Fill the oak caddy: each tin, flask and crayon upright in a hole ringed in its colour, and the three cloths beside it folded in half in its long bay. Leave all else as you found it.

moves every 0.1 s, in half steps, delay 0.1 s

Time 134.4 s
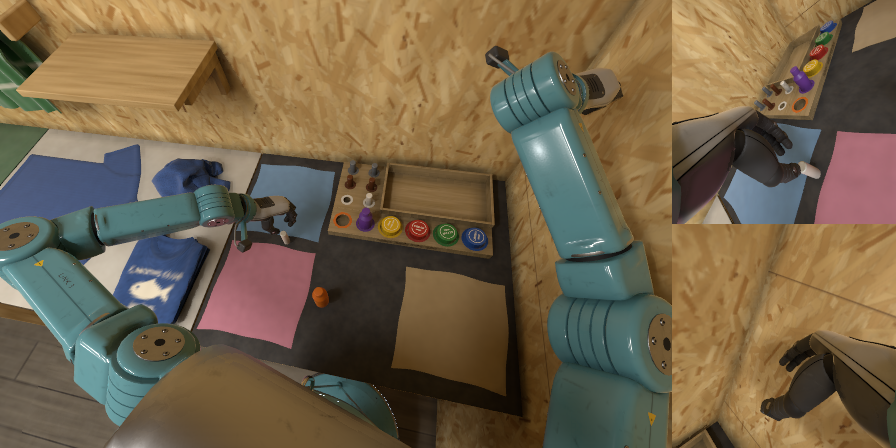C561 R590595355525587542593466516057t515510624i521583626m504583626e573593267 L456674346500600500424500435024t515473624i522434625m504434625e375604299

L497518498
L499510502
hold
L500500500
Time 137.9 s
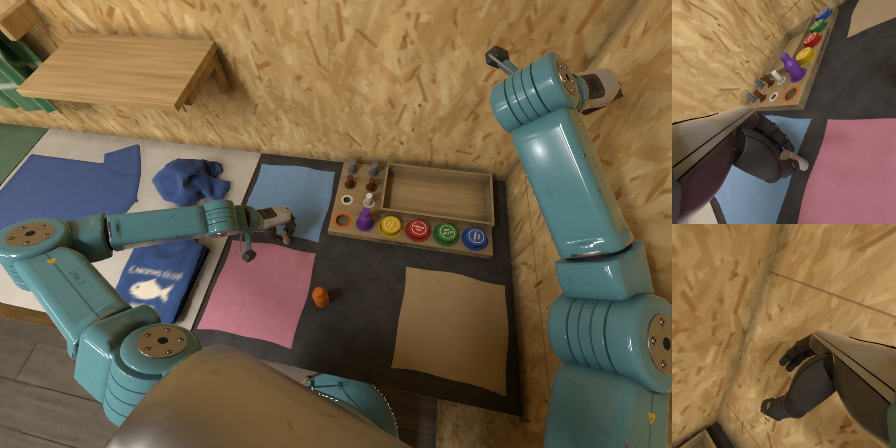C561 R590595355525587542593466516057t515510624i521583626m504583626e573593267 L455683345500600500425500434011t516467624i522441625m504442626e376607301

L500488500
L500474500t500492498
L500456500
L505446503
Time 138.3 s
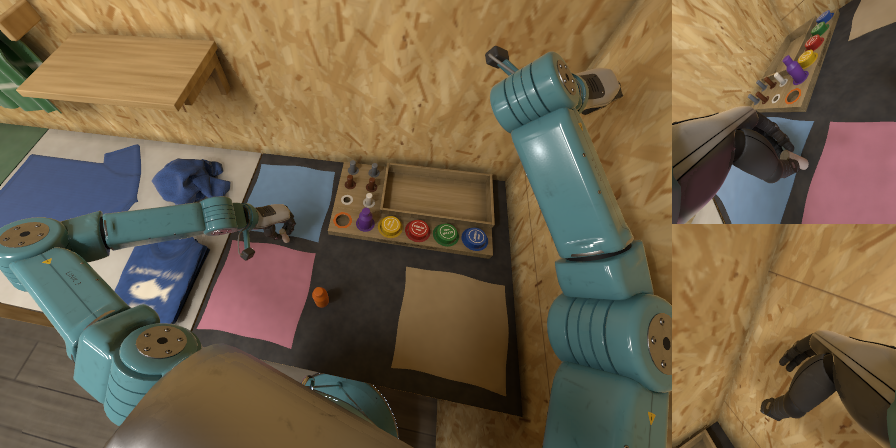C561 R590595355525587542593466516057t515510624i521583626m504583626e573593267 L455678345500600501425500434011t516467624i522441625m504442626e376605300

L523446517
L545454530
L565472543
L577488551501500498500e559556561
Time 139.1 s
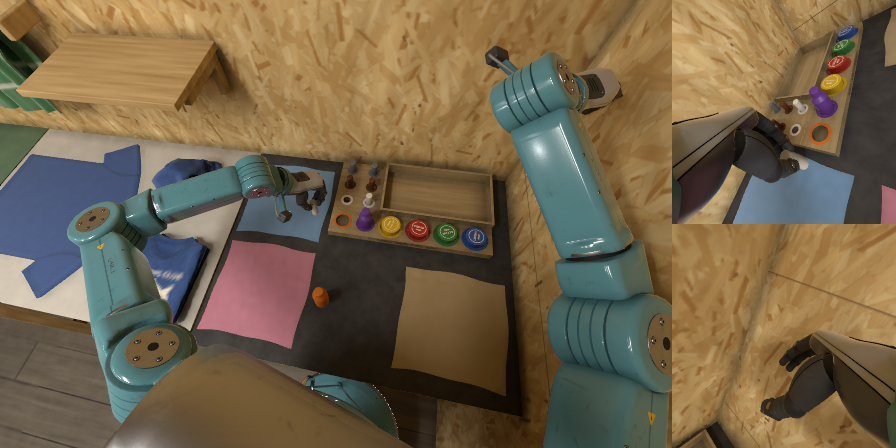C561 R590595355525587542593466515057t515510624i521583626m504583626e573593267 L481668363501600500425501434010t516467624i521441625m504442626e396621318

L575498550503500499500
L567500544504500498500
L554508539
L540518530
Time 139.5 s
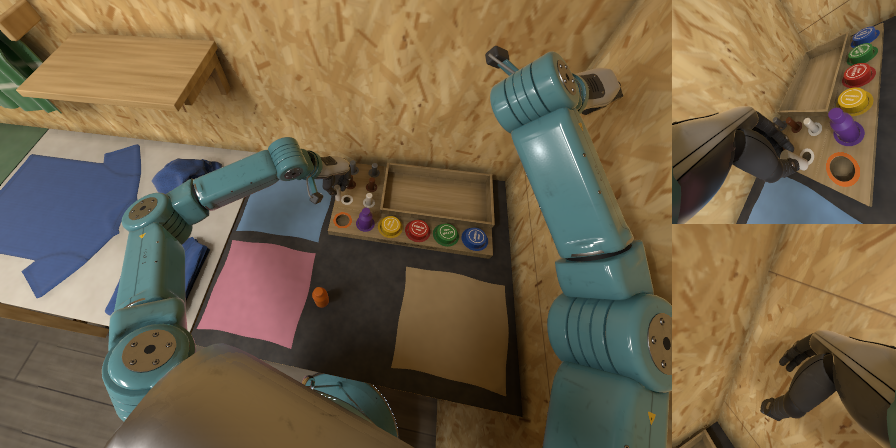C561 R590595355525587542593466515057t515510624i521583626m504583626e573593267 L495669373502600501425502434010t516467624i521441625m504442626e411626325

L524528518
L511532509
L502528504
L502518501
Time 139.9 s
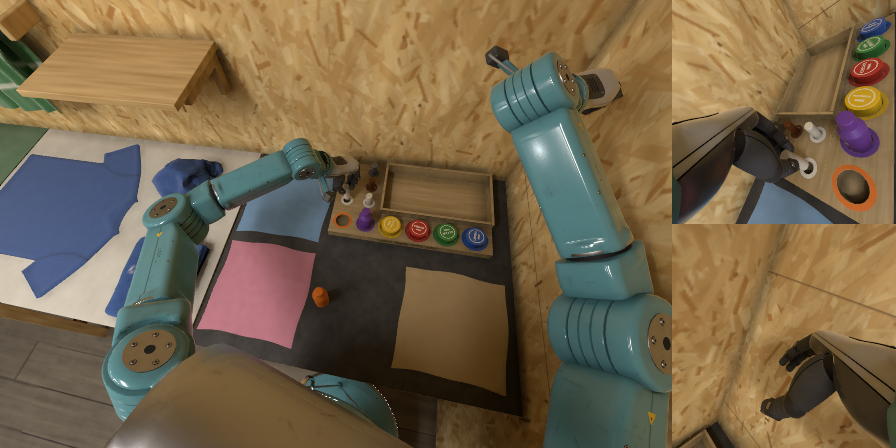C561 R590595355525587542593466516057t515510624i521583626m504583626e573593267 L499674376502600501425502434010t516467624i521441625m504442626e415629325

L500510500
hold
hold
hold
hold
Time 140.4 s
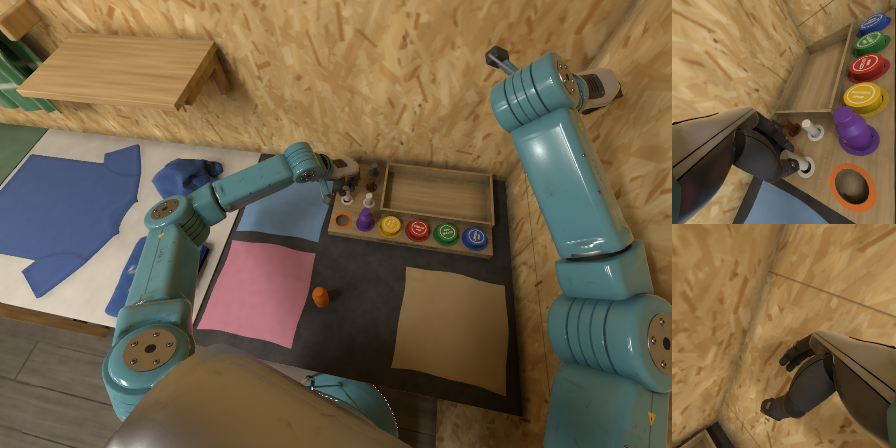C561 R590595355525587542593466516057t515510624i521583626m504583626e573593267 L499676376502600502425503434010t516467624i521441625m504442626e415629325

hold
L499504502501500503500
L499510502e502496501
L500514500502500501500
L500514500
L500516500
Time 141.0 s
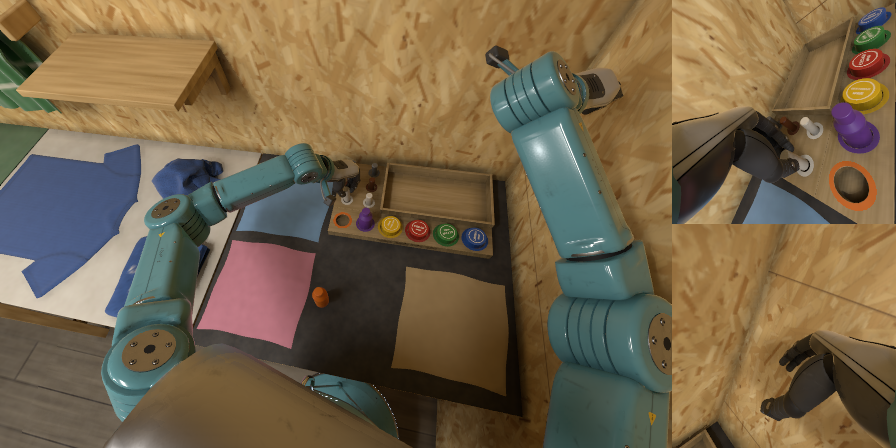C561 R590595355525587542593466516057t515510624i521583626m504583626e573593267 L499678376501600502425502434010t516467624i521441625m504442626e416630325

L500516500t499491497m500506497
L500514500
L500510500
L500506500
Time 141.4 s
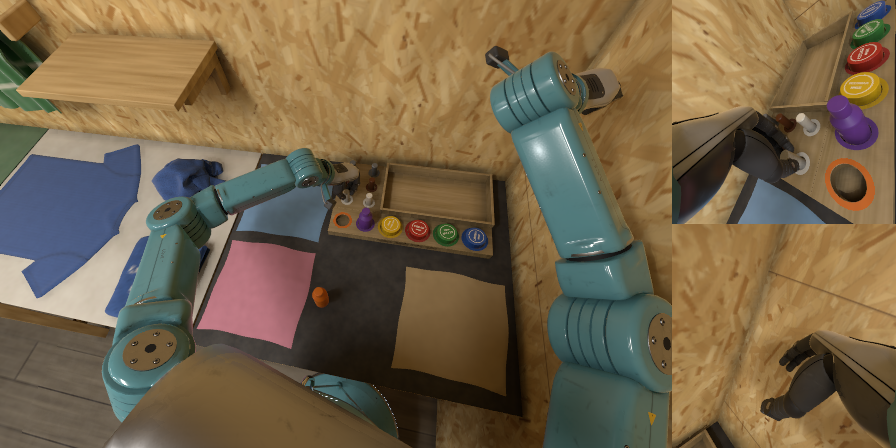C561 R590595355525587542593466516057t515510624i521583626m504583626e573593267 L499681376501600503425502434010t515467624i521442625m504442625e416631325

hold
hold
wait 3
L498502499
hold
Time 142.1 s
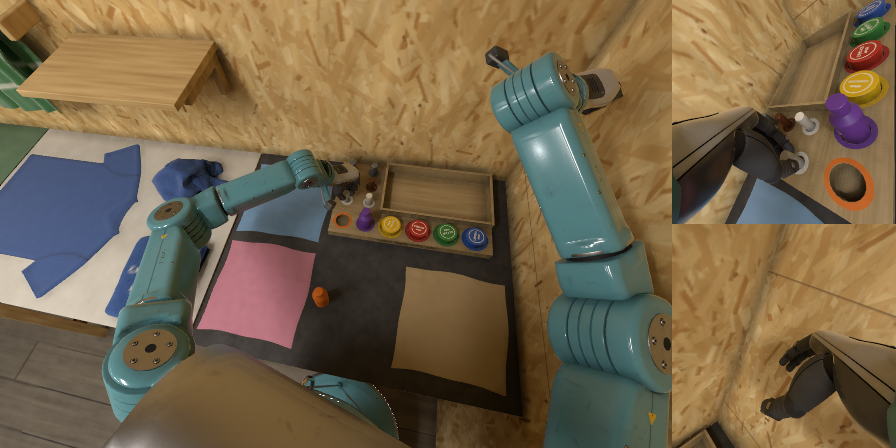C561 R590595355525587542593466516057t515510624i521583626m504583626e573593267 L499681376501600503425502434010t515467624i521442625m504442625e416631325

L500502500
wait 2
Lt500495499i500502499m500503499
Lt501500500i500500501m500501500
Lt500501500i500499500m500499500
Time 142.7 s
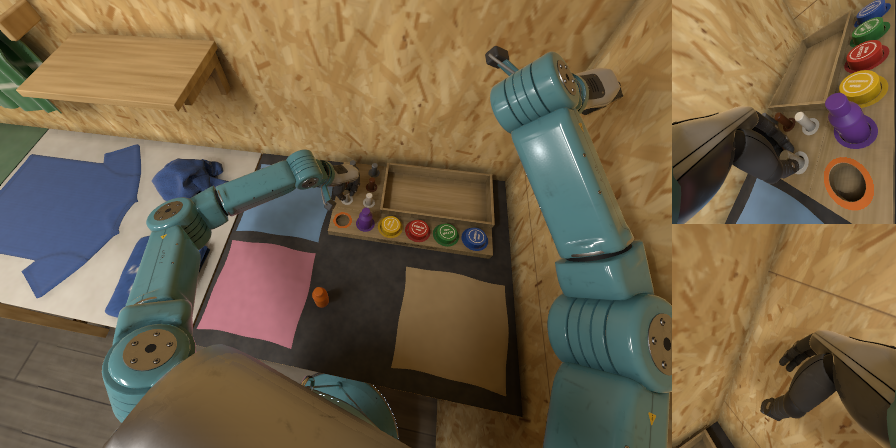C561 R590595355525587542593466516057t515510624i521583626m504583626e573593267 L498681376501600503425502434011t515468624i521441625m504442625e416631325

Lt500502500i500498500m500498500
Lt500502500i500498500m500497500
Lt500503500i500497500m500497500
Lt500503500i500496500m500496500
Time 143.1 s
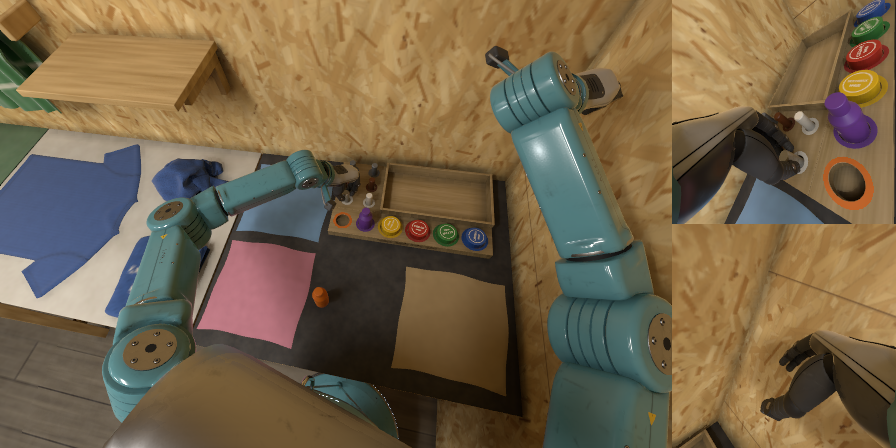C561 R590595355525587542593466516057t515510624i521583626m504583626e573593267 L498682376501600503425502434015t515470624i521439625m504440626e416631325

Lt500502500i500496500m500495500
hold
hold
Li500499500
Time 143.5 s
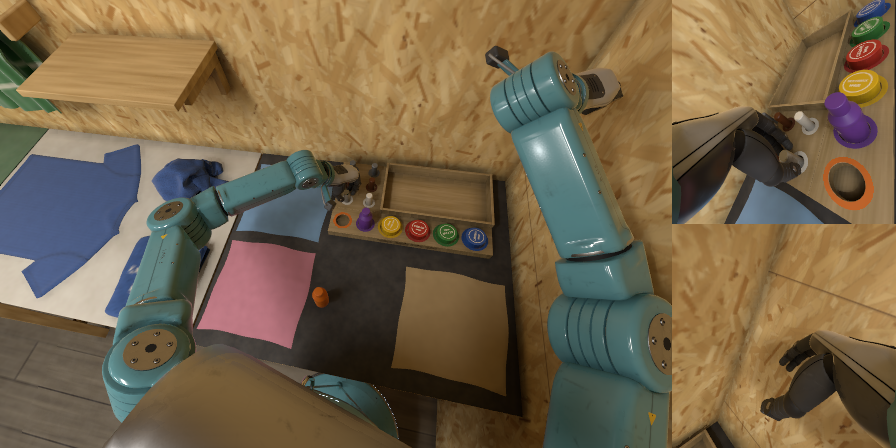C561 R590595355525587542593466516057t515510624i521583626m504583626e573593267 L498682376501600503425502434023t515472624i521435625m504434626e416631325

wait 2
L500488500
L500474500
L500458500
L501446498
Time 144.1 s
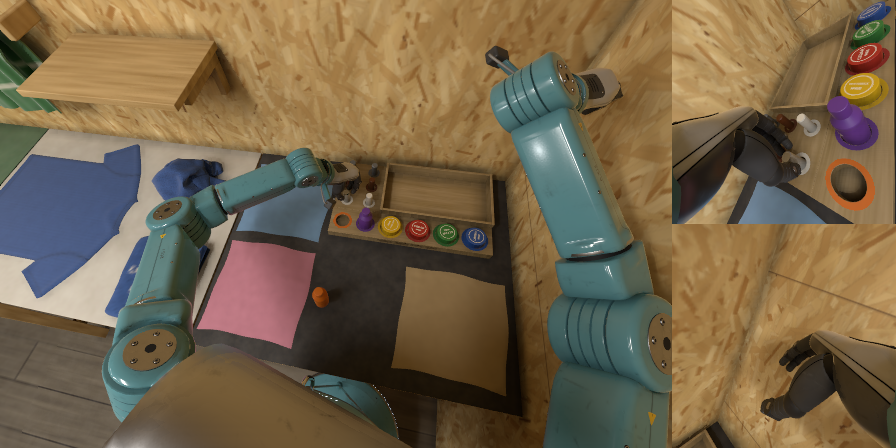C561 R590595355525587542593466516057t515510624i521583626m504583626e573593267 L498678376501600503425502434023t515472624i521434625m504434626e415629325

L505434489
L510430473500498500500
L518454445499494502500
L528482421497492501500
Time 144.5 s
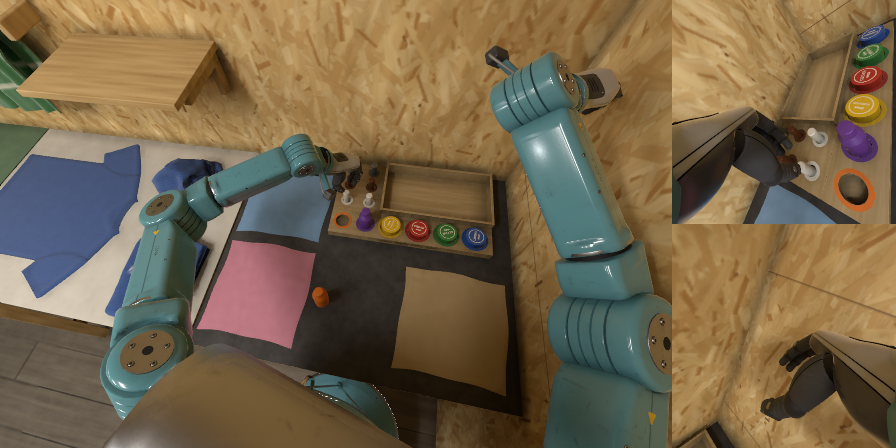C561 R590595355525587542593466516057t515510624i521583626m504583626e573593267 L499666373501600503425503434023t515472624i521434625m504434626e415626326

L532498409497492501500e508504503
L533500407497492501500
L533500407499492502500
L534502405500492500500
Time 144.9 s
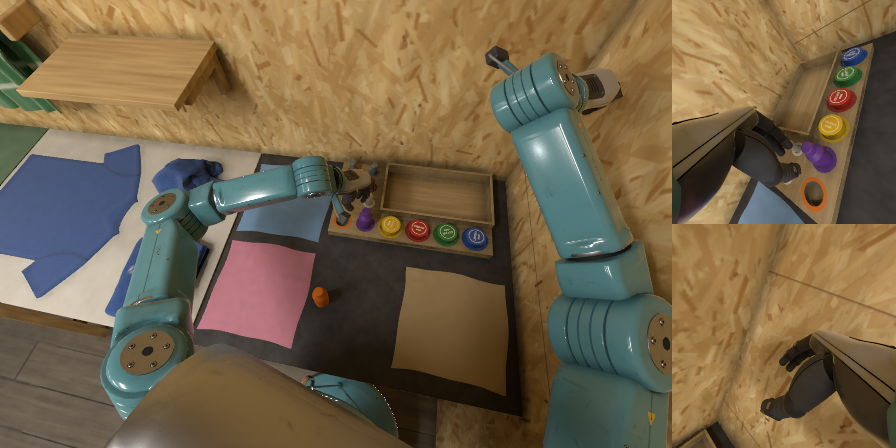C561 R590595355525587542593466516057t515510624i521583626m504583626e573593267 L506664355500600502429501429023t515472624i521434625m504434626e416626327

L533502407498492499500
L530500410497492501500
L529500417497492501500
L528500425499494502500
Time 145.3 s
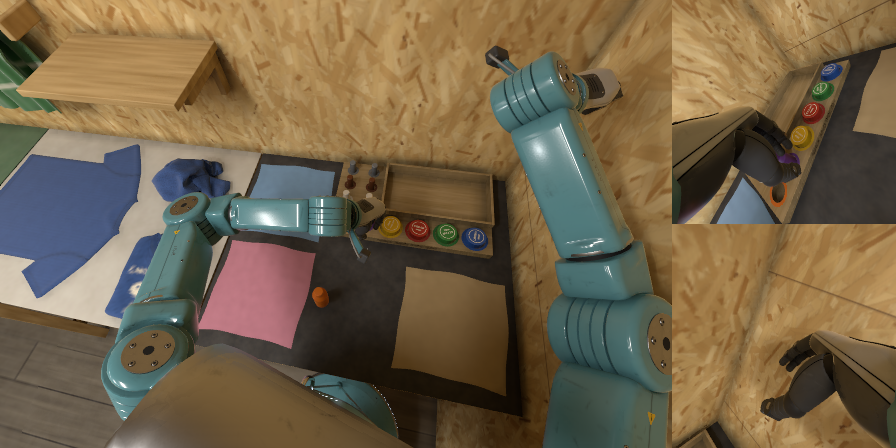C561 R590595355525587542593466516057t515510624i521583626m504583626e572593267 L513664335500600501434501425023t515472624i521434625m504434626e425631327

L523500437499496502500
L520500446499496502500
L516502456498496499500
L512502463498496499500e530502498
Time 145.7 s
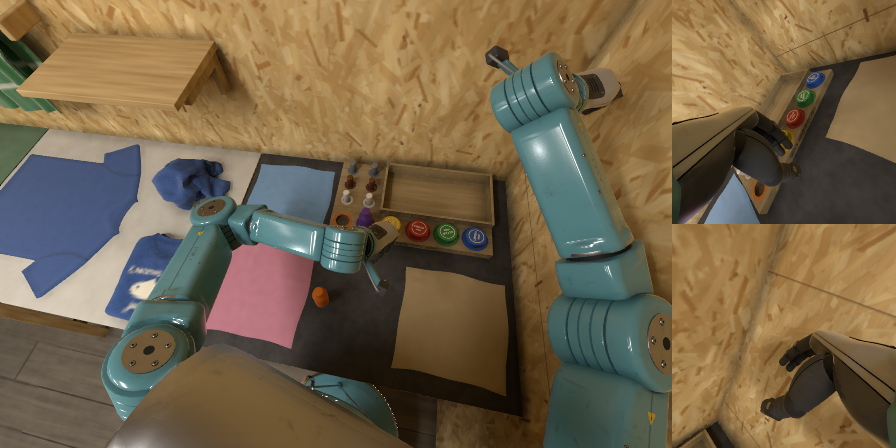C561 R590595355525587542593466515057t515510624i521583626m504583626e572593267 L518664321500600501437500422023t515472624i521434625m504434626e436634327

L507500474e522498499
L505498484
L503500492
hold
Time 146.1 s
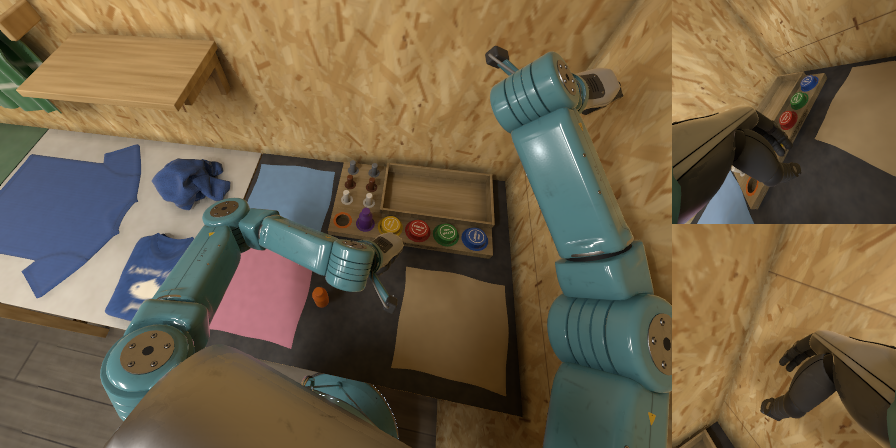C561 R590595355525587542593466516057t515510624i521583626m504583626e573593267 L520664315500600500439500421023t515472624i521434625m504434626e441635327

hold
B499501500
B497506504
L500500500 B493515511
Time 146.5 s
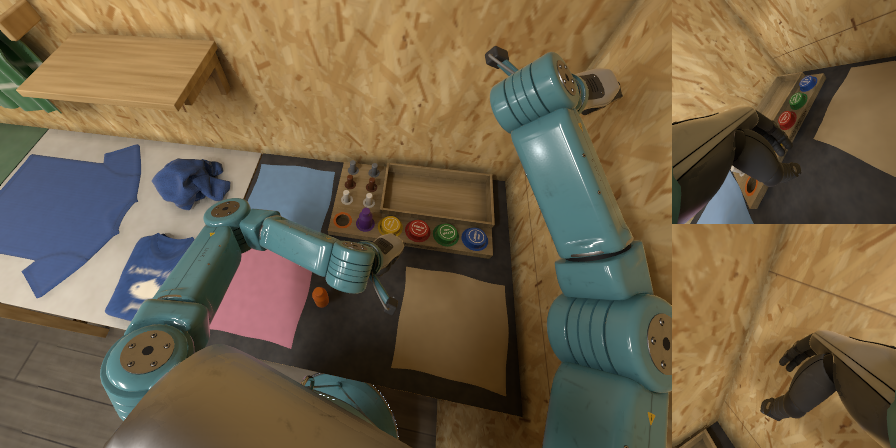C561 R589595356525587542593466516057t515510624i521583626m504583626e571593267 L519664315500600500439500421023t515472624i521434625m504434626e439635327

B489526519
L494500501500500500500 B484537525
B480545531
B477550536
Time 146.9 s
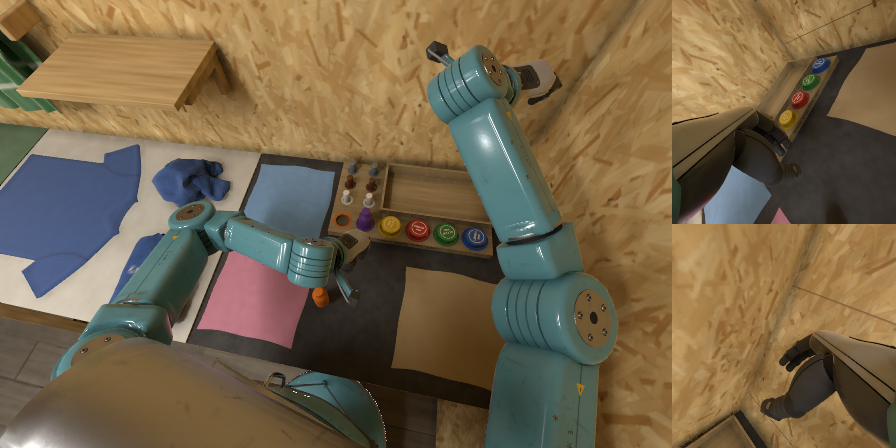C561 R560595365521587543591466523057t515510624i521583626m504583626e550593275 L494664319500600500445500416023t515472624i521434625m504434626e414635325

B476554539
B475557540
B474557540
B475555539
